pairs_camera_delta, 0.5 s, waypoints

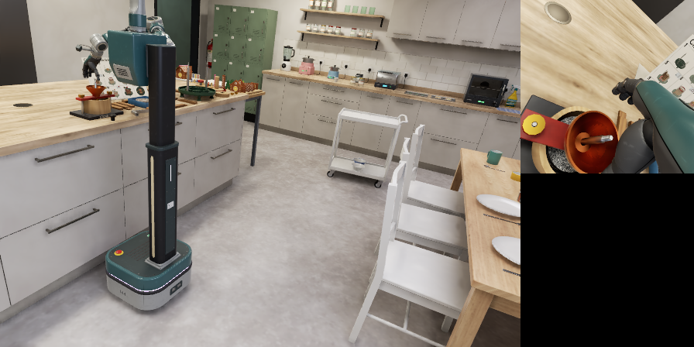R -953 -538 1959, -3 92 39, -78 -27 57, 96, tips 15 -24 116, 21 118 117, 4 118 118, -13 119 115, -28 115 94. Base. Camera 1478, 11 -92 -38

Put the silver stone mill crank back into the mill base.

position x=+1 y=-14 z=-6 rotation rx=+0.0 ry=+0.1 rz=-0.2 thumb thumb_x=+0 thumb_y=+0 thumb_z=+0 index index_x=+0 index_y=+0 index_z=+0 middle middle_x=+0 middle_y=+0 middle_z=+0 ring ring_x=+0 ring_y=+0 ring_z=+0 little little_x=+0 little_y=+0 little_z=+0 | base forward=+0 left=+0 turn_left=+0.0
